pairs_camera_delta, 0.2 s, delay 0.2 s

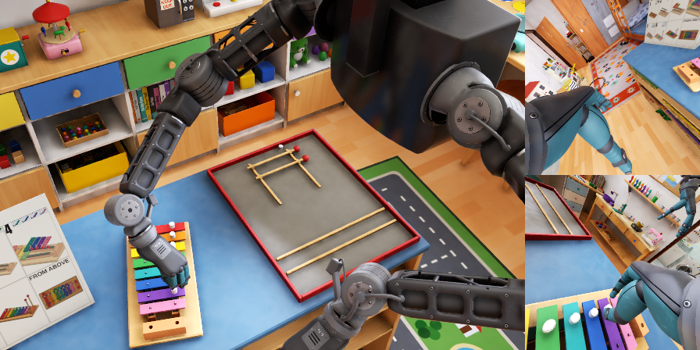R -208 250 1292, 0 74 68, 84 37 -41, 12, tips 15 28 124, 15 66 126, 6 43 73, -10 40 66. L 68 346 972, -1 71 71, 86 -35 36, 96, tips 15 12 123, 21 -106 124, 4 -106 125, -13 -107 122. Camera 1171, 1 -71 -71

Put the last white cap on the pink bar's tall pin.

R: position x=+39 y=-62 z=+52 rotation rx=+1.2 ry=-6.6 rz=-6.8 thumb thumb_x=+0 thumb_y=+0 thumb_z=+0 index index_x=+0 index_y=+0 index_z=+0 middle middle_x=+0 middle_y=+0 middle_z=+1 ring ring_x=+0 ring_y=+0 ring_z=+0 | L: position x=+0 y=+0 z=+0
